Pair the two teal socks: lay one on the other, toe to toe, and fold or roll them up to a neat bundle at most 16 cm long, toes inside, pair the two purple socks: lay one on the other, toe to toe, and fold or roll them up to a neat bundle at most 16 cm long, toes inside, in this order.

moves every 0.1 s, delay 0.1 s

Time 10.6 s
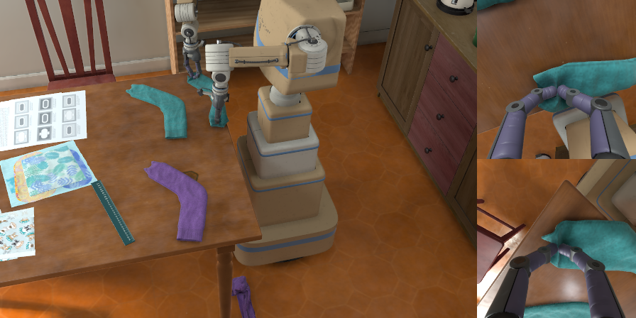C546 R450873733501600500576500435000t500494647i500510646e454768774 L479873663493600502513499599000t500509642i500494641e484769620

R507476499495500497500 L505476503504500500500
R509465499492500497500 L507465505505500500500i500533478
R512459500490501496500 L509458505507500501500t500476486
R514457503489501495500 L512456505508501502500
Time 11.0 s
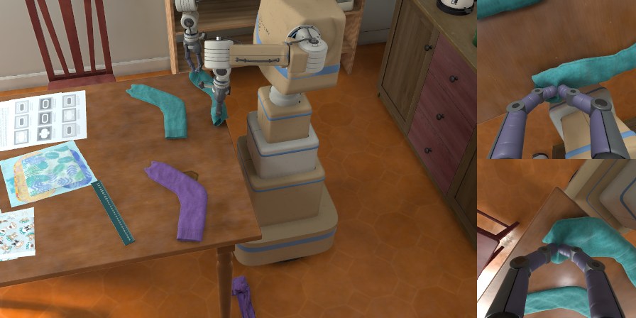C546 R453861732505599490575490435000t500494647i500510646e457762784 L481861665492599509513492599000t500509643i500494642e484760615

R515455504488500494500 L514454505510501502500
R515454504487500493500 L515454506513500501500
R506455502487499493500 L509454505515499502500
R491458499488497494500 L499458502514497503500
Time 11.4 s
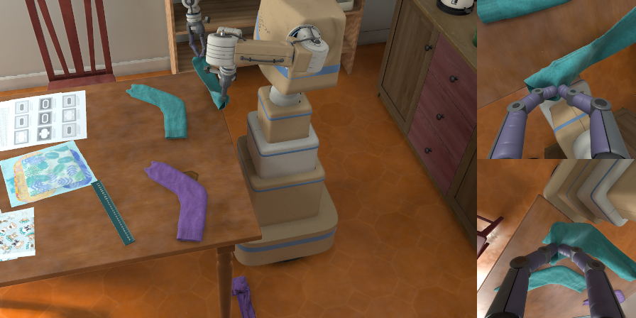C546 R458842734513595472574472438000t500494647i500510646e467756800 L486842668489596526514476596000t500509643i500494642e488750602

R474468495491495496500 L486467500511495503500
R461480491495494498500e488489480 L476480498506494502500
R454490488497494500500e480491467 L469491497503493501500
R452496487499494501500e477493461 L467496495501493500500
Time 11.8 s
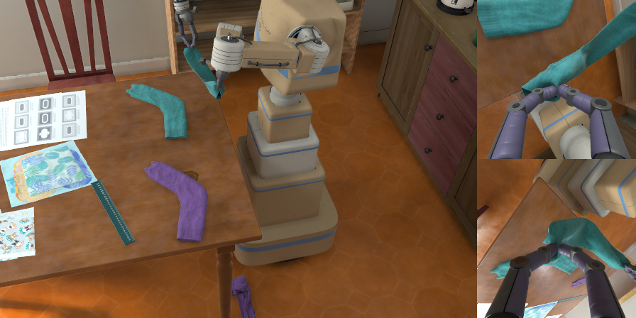C546 R444833731519592465577464447000t500494647i500510646e465752795 L477833668483592535507466594000t500509643i500494642e491747594

R453498488500494502500e478494460 L467498495501493500500
R453499488500494504500 L468499496500493501500
R454499487500495506500 L468499496500493501500
R456500487499495507500 L468499496500493501500e498500505
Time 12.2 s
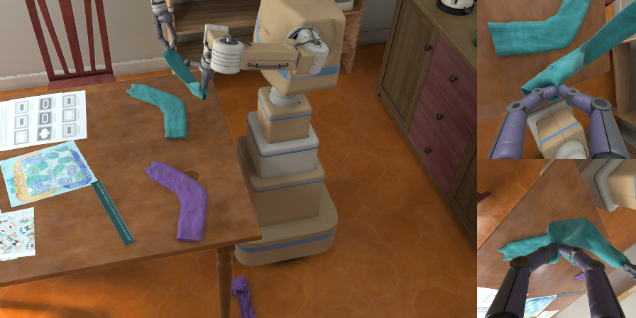C546 R424833725519592466582466455000t500494647i500510646e457750778 L462833666480592533498466594000t500509643i500494642e491748594

R461499489499496508500 L473499496500494501500
R471499492500497507500 L479498497500496501500
R485499495500499505500 L489498499501498501500
R494499498
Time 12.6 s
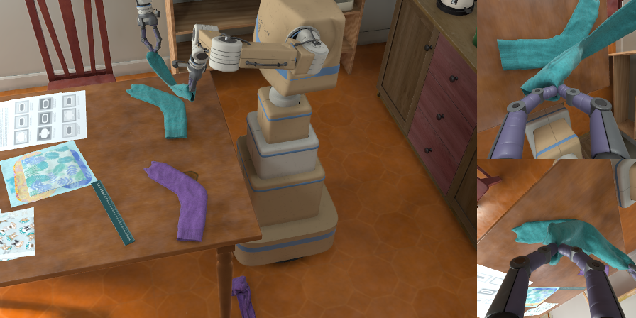C546 R411833722513593466587472459000t500494647i500510646e454751767 L453833665478592532492465593000t500509643i500494642e490748596

L501499499500499501500
hold
hold
hold
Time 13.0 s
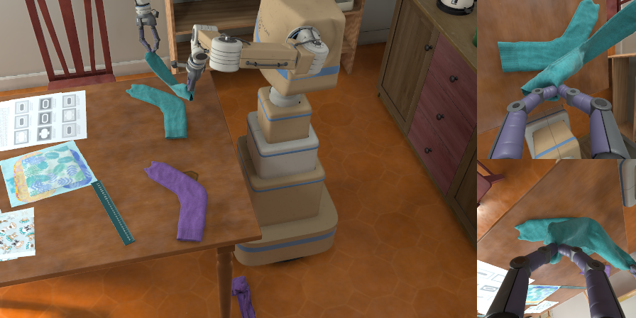C546 R410833722512593465587473459000t500494647i500510646e454751767 L453833665477592532492465593000t500509643i500494642e490748596

hold
hold
R503499500
hold
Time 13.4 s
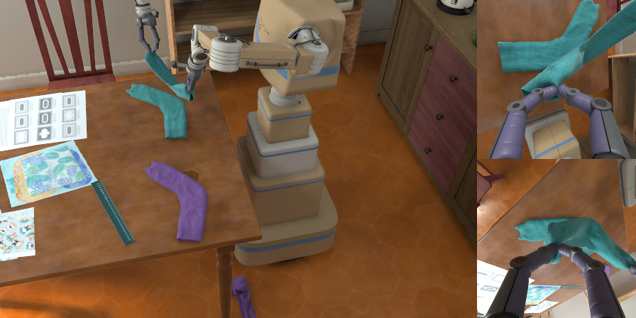C546 R410833722512593465587473459000t500494647i500510646e454751767 L453833665477592532492465593000t500509643i500494642e490748596

hold
hold
hold
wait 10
R502506499501500500500 L501506499499500499500
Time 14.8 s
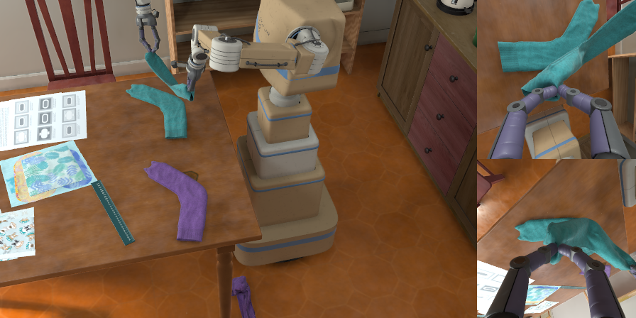C546 R410833722512593465587473459000t500494647i500510646e454751767 L453833665477592532492465593000t500509643i500494642e490748596

R501514498503500501500 L500514499498500498500
R498525496504500503500 L496525496496500498500
R494531493505501504500 L492531493495500497500
R489534489506501506500 L488534489494500496500
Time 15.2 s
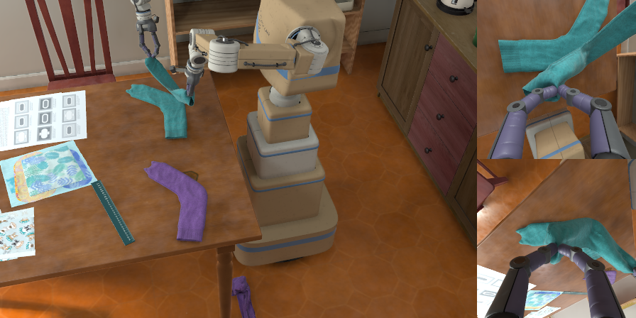C546 R409843721510595470588478457000t500494647i500510646e452756763 L451842664480594527490470595000t500509643i500494642e488754600

R484532487506501508500 L484533486494500496500
R482530486506501509500 L483530484494500497500
R483527487505502510500 L484528484495500498500
R485525488505502510500 L486526485497499499500
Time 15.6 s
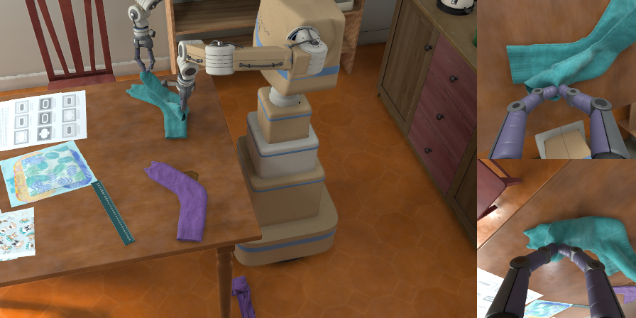C546 R401856715498597478589491455000t500494647i500510646e451765752 L444856657486597520489479597000t500509643i500494642e485761606

R486524491504501509500 L488524487
R488522492503501509500 L490522489499500501500
R490521492503501509500 L491521490499500502500
R493517494503501508500 L493517492
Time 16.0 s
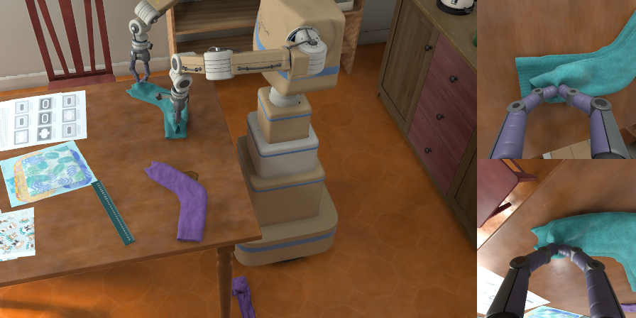C546 R395866712486598483588504453000t500494647i500510646e453774745 L439866653486597518489480597000t500509643i500494642e485768609

R495513496502501506500 L495514492499499502500
R498506498501501504500 L498507495
L500502498500500501500
hold
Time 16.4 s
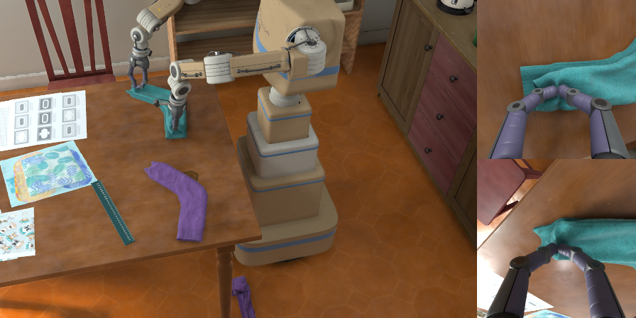C546 R392870711481597485587510452000t500494647i500510646e453777742 L437870651484597517489481598000t500509643i500494642e485771609

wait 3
R503498501
R503498502
hold
hold
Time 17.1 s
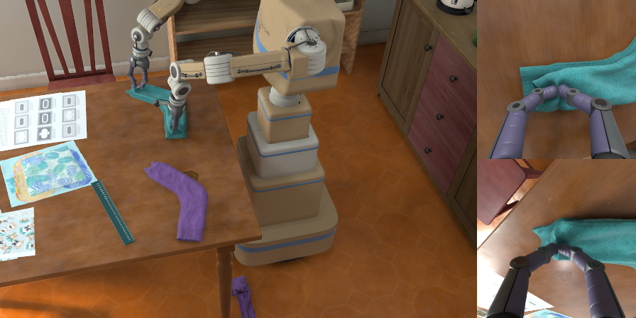C546 R392870711480597485587510452000t500494647i500510646e453777743 L437870651484597517489481597000t500509643i500494642e485771609

hold
Rt500529481i500461473 Lt500478488i500529481
Rt500507493i500484490 Lt500492496i500513494
Rt500480499i500514499 Lt500508502i500491503
Rt500473500i500526501 Lt500514503i500483505
Rt500470500i500530502 Lt500515503i500480505
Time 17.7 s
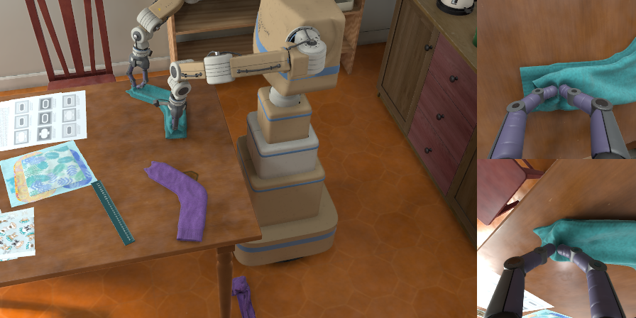C546 R392870711480597485587510452023t500479646i500518645e453777743 L437870651484597517489481597012t500516645i500488644e485771609

Rt500485500i500518501 Lt500508501i500488502
Rt500495500i500506500 Lt500502500i500496500
hold
Rt500501500
hold
R503494500 L502495500
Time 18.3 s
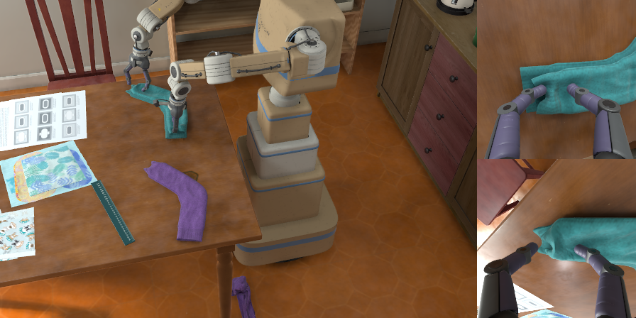C546 R392870711480597485587510452055t500464646i500535647e453777743 L437870651484597517489481597031t500524646i500477646e485771609

R503487500e499499498 L502488500
R503479500 L501479499
R503473501 L502473498
R503471501 L502466496499500500500
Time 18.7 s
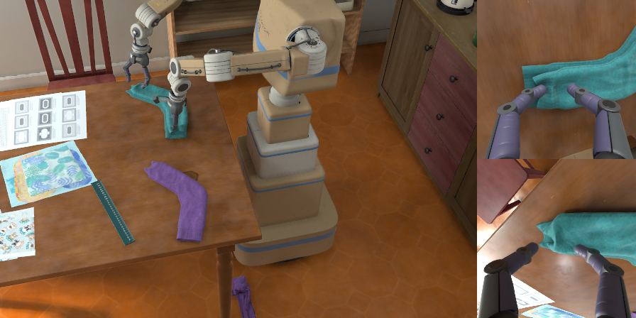C546 R392863711480597485587510452054t500464646i500535647e452773746 L437863651484597518489481597031t500524646i500477646e485766607

R503475501 L503461492497500499500
R503483500 L505458486494500498500
R502491500 L506457482492499498500
L506463481492499498500
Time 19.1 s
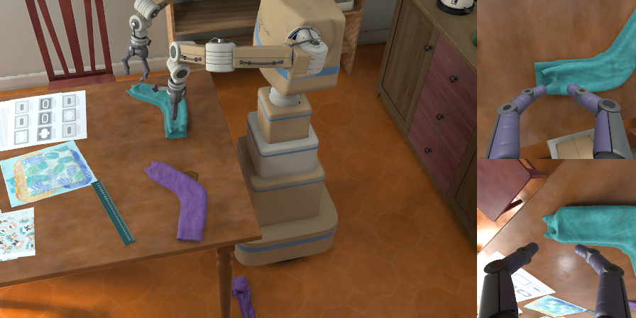C546 R392856711480597485587510452054t500464646i500535647e452768748 L438847645485598510488488599031t500524646i500477646e487754605

L505474485494500498500
L503484491496500499500
L502493496498500499500
L502497499
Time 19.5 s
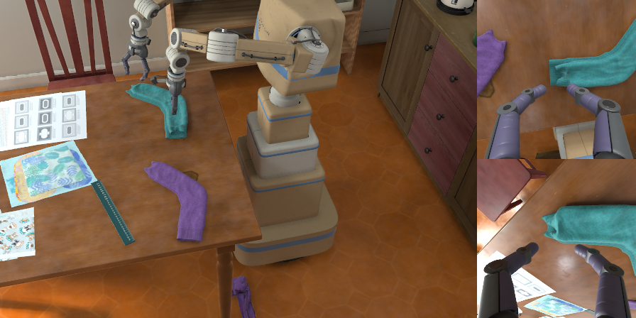C546 R392856711480597485587510452054t500464646i500535647e452768747 L439839641486599504488494599031t500524646i500477646e488748606

hold
hold
B500501505
B501505518
B502511536
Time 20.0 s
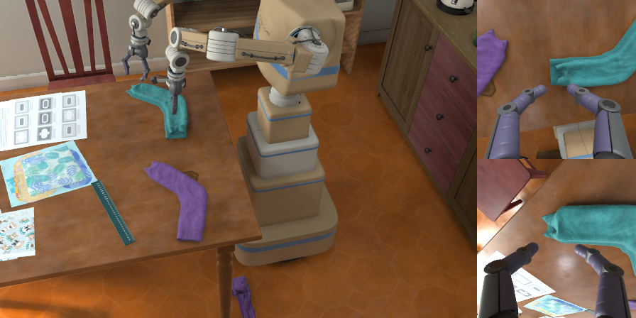C546 R392856709481597484588510453054t500464646i500535647e451768745 L440839640487599504487494599031t500524646i500477646e489748604

B502516552
B502519561
B502519562
B502516555
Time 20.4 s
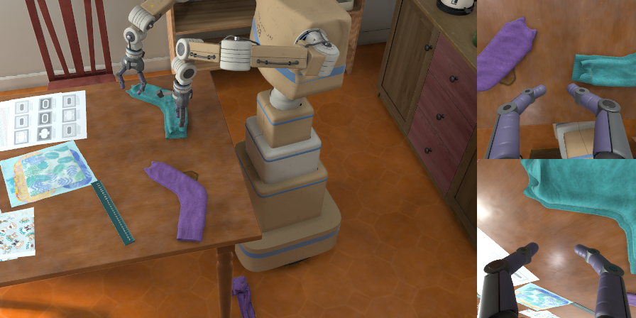C546 R392856678483597482594510467054t500464646i500535647e444768721 L449840617486599502472494596031t500524646i500477646e505748588

R502498503500500500500 B501512542
B501507523
R502499503
hold
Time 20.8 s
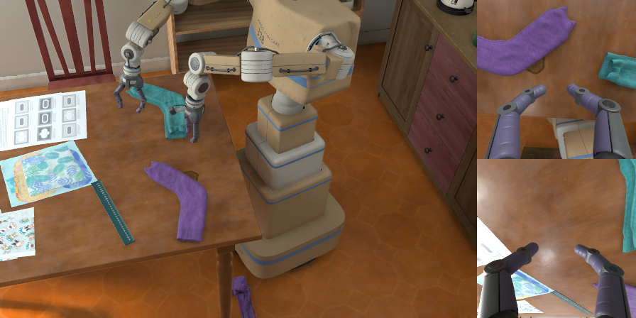C546 R395856659485597481597510477054t500464646i500535647e442768710 L458839604486599501463494593031t500524646i500477646e513748582

hold
hold
hold
R503498507501501499500
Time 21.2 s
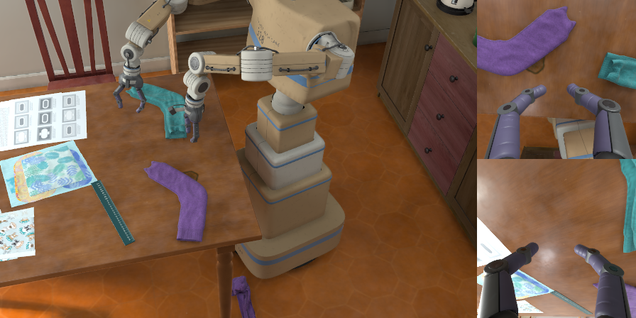C546 R394856660485597480597510476054t500464646i500535647e442768710 L457839604486599501463494593031t500524646i500477646e513748582

R503498517501502498500
R503497532502504497500
R503497543503506496500
R503498550504508495500
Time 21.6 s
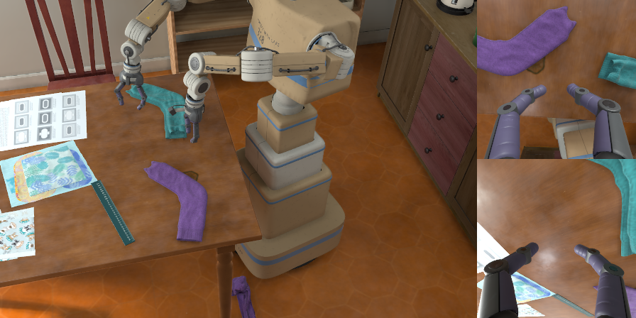C546 R394856669487598483596508473054t500464646i500535647e439766719 L457839604486599501463494593031t500524646i500477646e513748582

R503498552505508495500
R503498552505508495500
R504497552505507495500
R504498552505507495500
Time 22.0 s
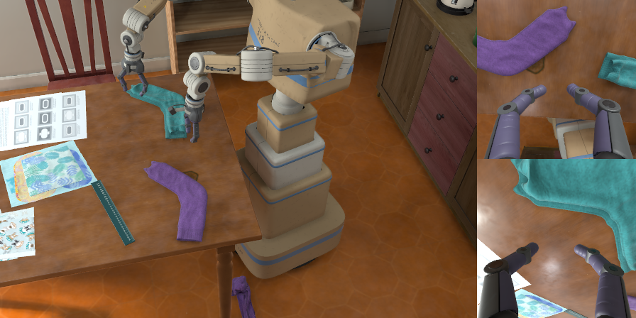C546 R395856690493599490592503462054t500464646i500535647e437764733 L457839604486599501463494593031t500524646i500477646e513748582

R504498547505507495500
R503498535504506496500
R503497523
R503498511501502499500
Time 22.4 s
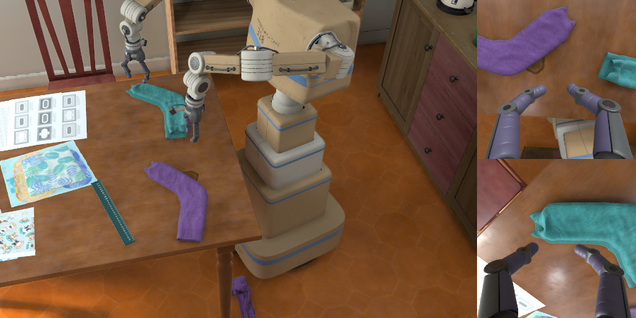C546 R395856708498600496589500454054t500464646i500535647e437763741 L457839604486599501463494593031t500524646i500477646e513748582

hold
R502499501501500500500
R502498500
R502499500
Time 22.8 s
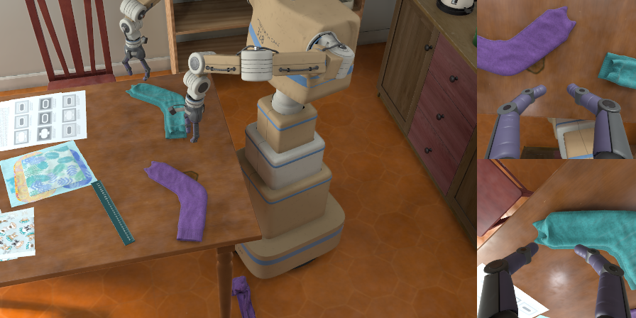C546 R395856710498600497589500454054t500464646i500535647e437763741 L457839604486599501463494593031t500524646i500477646e513748582

R502504500
R503512500
R503522499
R503530499
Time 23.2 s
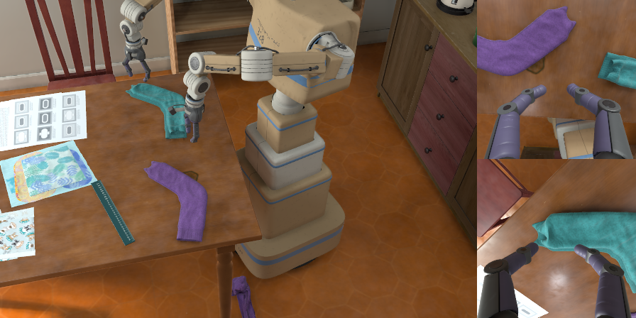C546 R396859710498600497589500454054t500464646i500535647e437766740 L457839604486599501463494593031t500524646i500477646e513748582

R503529500
R503523501
R503516500
R502510500
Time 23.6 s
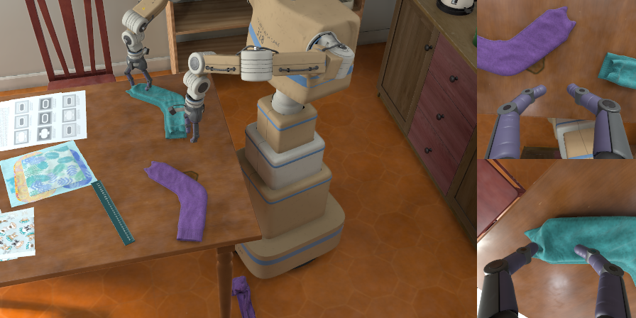C546 R396871710499600497589500454054t500464646i500535647e438773737 L457839604486599501463494593031t500524646i500477646e513748582

hold
R502501500500500501500
hold
hold
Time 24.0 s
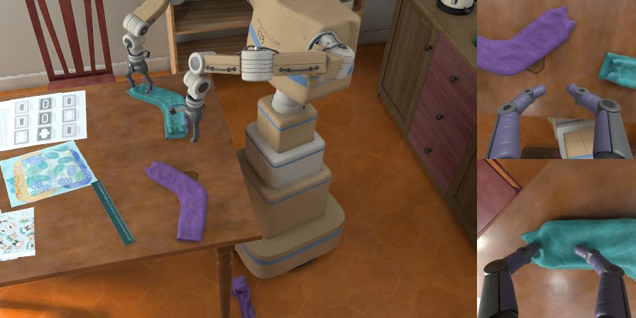C546 R396873709498600497589500454054t500464646i500535646e438774737 L457839604486599501463494593031t500524646i500477646e513748582

hold
Rt500505500i500496501
hold
R501500500t500505500
Rt500505500i500495500
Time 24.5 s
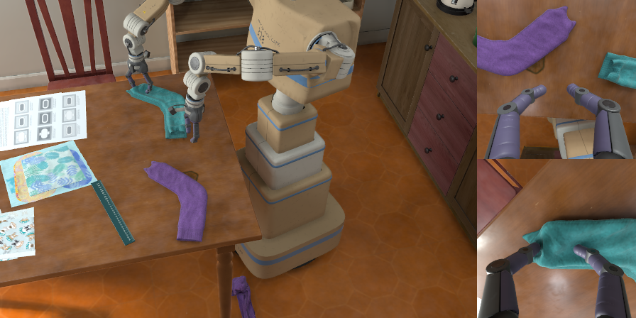C546 R396873709499600497589500454048t500469646i500533646e438774737 L457839604486599501463494593031t500524646i500477646e513748583

Rt500505500
Rt500505500
R502500501t500505500i500501501
Rt500505500
Rt500505500
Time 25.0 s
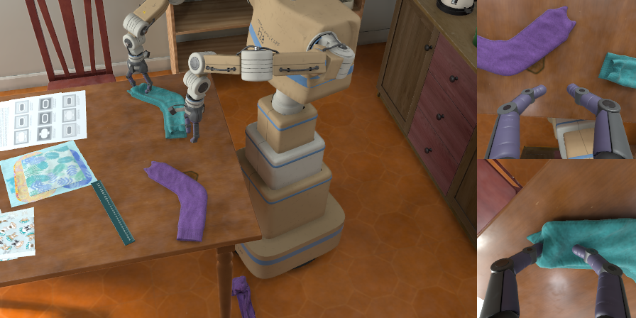C546 R396873709498600497589500454041t500475646i500532646e438774737 L457839604486599501463494593031t500524646i500477646e513748583

Rt500505500
Rt500505500
Rt500505500
Rt500505500
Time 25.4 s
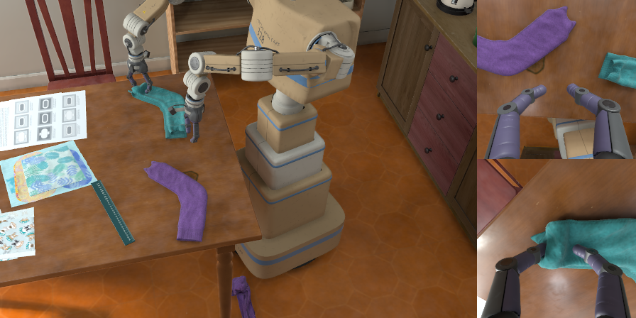C546 R396873709498600497589500454035t500481646i500533646e438774737 L457839604486599501463494593031t500524646i500477646e513748582

Rt500505500
Rt500505500
Rt500505500
Rt500505500
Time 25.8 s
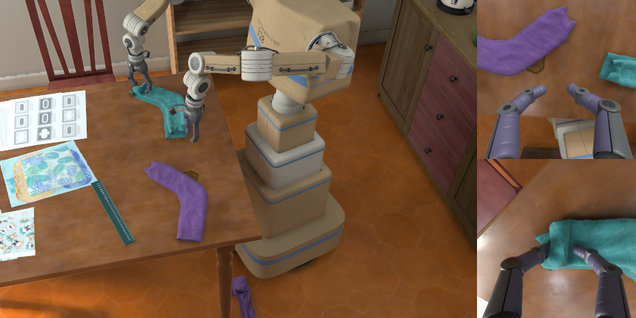C546 R396873709498600497589500454029t500487646i500533646e438774737 L457839604486599501463494593031t500524646i500477646e513748582

Rt500505500
Rt500505500
Rt500505500
Rt500505500
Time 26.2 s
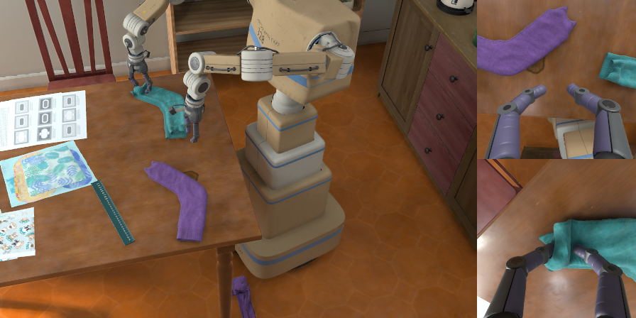C546 R396873709498600497589500454023t500493646i500533646e438774737 L457839604486599501463494593031t500524646i500477646e513748582

Rt500505500
Rt500505498i500492499
Rt500516490i500472492
Rt500525482i500456481
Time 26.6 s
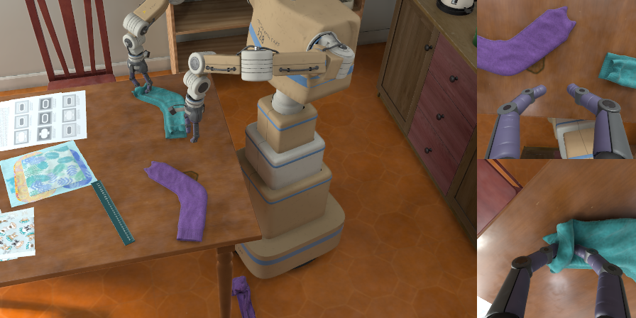C546 R396873709498600497589500454014t500500645i500530646e438774737 L457839604486599501463494593031t500524646i500477646e513748582

Rt500525482i500458478
Ri500460479
R502499500
R502500500
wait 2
R501500500
